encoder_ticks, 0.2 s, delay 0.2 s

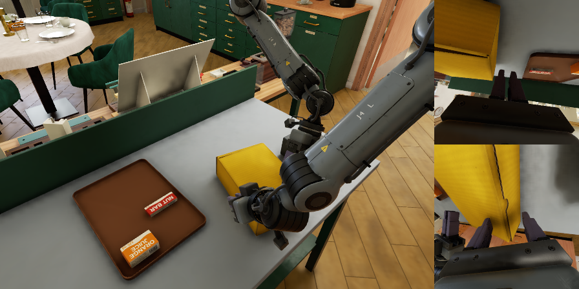R joints 36 -4 -117 70 -1 -58 30, 279 161 86, 48 24 -84, -87 3 -49, 65. L joints 50 26 -108 42 -19 44 29, 478 169 95, -2 -74 -67, 100 -3 0, 12. Torso joints 774. Base. Camera 735 526 628, -38 -68 -63, -87 49 0
2452,2000,722,2843,2033,1383,2393,65,2618,2349,814,2522,1835,2554,2372,12,774,0,0,2048

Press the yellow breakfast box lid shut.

2443,1983,699,2803,2054,1400,2395,65,2653,2398,812,2567,1810,2566,2366,12,774,0,0,2048
